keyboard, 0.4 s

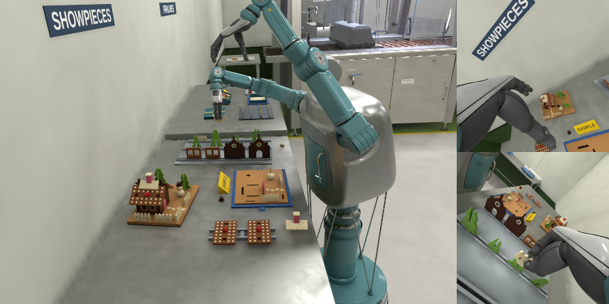R -77 539 1743, 2 100 -4, -10 -3 -99, 2, tips 15 38 124, 21 54 126, 4 55 125. L -4 187 1305, -6 100 -1, 98 6 20, 96, tips 15 12 123, 21 -106 124, 4 -106 125. Base. Camera 711, -2 39 92, 100 6 0

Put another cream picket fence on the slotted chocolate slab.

R> d17 f1 s92 k3 q1 l1 x1
